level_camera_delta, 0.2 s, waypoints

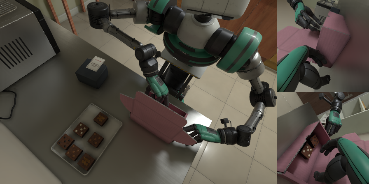R 111 579 291, -22 92 -34, 84 0 -55, 53, tips 15 13 124, 24 81 125, 6 81 125, -10 40 66, -21 39 59. L 254 652 151, -64 70 -32, 74 46 -49, 30, tips 15 -24 124, 24 -69 125, 6 -69 125, -10 -40 66, -22 -39 60. Base. Camera 1586, 7 86 51, 100 -8 0

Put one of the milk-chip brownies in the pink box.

R410496541500500500502t500499500i500501500m500501500r500501500l501500500 L500499500500500500499t500500500i500500500m500500500r500500500l500500500 B500500500
